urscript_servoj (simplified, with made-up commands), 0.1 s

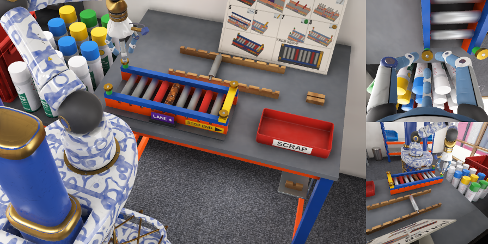R joints -70 58 -83 111 61 74 173, 468 101 128, 0 0 -100, -88 47 0, 40, tips 0 -28 147, 24 14 146, -24 14 147. Torso joints 538. Base. Camera -529 -518 1077, 61 25 -75, 36 -93 -1
servoj([-1.2163, 1.0060, -1.4538, 1.9395, 1.0629, 1.2850, 3.0209])
rq_move(184)
set_thumb([0.000, -0.028, 0.147])
set_index([0.024, 0.014, 0.146])
set_middle([-0.024, 0.014, 0.147])
set_torso([0.538])
set_base([0.000, 0.000, 0.0000])

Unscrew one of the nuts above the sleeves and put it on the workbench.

servoj([-1.2149, 1.0088, -1.4464, 1.9443, 1.0682, 1.2778, 3.0171])
rq_move(183)
set_index([0.024, 0.014, 0.147])
set_base([0.000, 0.000, -0.0001])
